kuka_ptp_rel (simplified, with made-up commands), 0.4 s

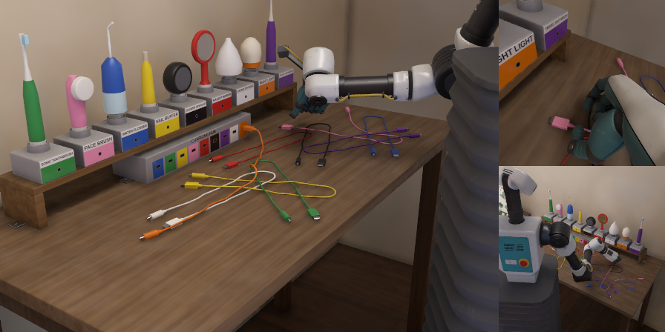R joints 9 19 76 -26 -80 125, 437 -507 42, 40 -19 -90, -41 -91 1, 15, tips 18 26 107, 17 69 108, 7 43 74, -10 40 66, -21 39 60. Torso joints 427. Base. Camera 426 1063 533, 8 -92 -38, -100 -9 -1

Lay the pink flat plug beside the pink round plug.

PTP_REL {A1 0.12, A2 -0.24, A3 -1.11, A4 -0.17, A5 1.06, A6 0.41}
GRIP(15.1)
